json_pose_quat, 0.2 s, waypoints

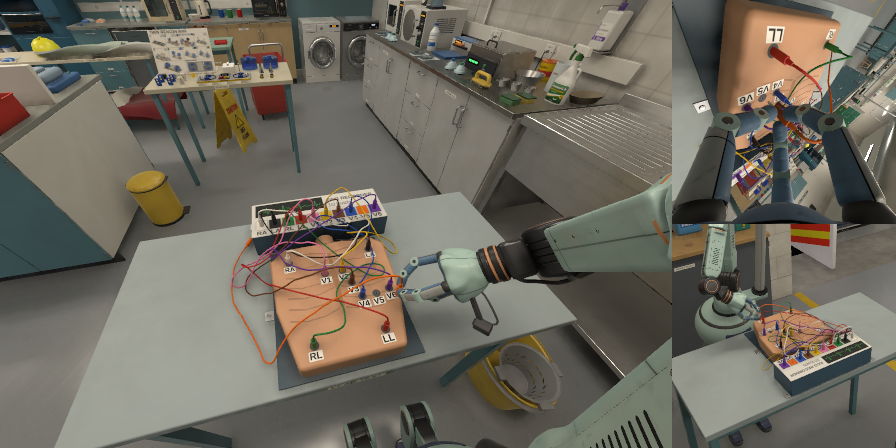R 276 3 140, 27 71 -65, 27 59 76, 10, tips 0 -18 146, 11 1 145, -11 1 145. Base. Head -13 46. Camera 57 192 587, 68 -16 -72, -22 -97 0
{"arm": {"position": [0.276, 0.003, 0.140], "rotation": [0.067, 0.184, 0.889, 0.415], "gripper": 0.010, "thumb": [0.000, -0.018, 0.146], "index": [0.011, 0.001, 0.145], "middle": [-0.011, 0.001, 0.145]}, "base": [0.000, 0.000, 0.000], "head": [-0.225, 0.799]}

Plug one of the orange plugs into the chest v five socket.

{"arm": {"position": [0.276, 0.001, 0.137], "rotation": [0.066, 0.184, 0.890, 0.412], "gripper": 0.000, "index": [-0.005, -0.001, 0.137], "middle": [0.005, 0.000, 0.138]}, "head": [-0.223, 0.799]}
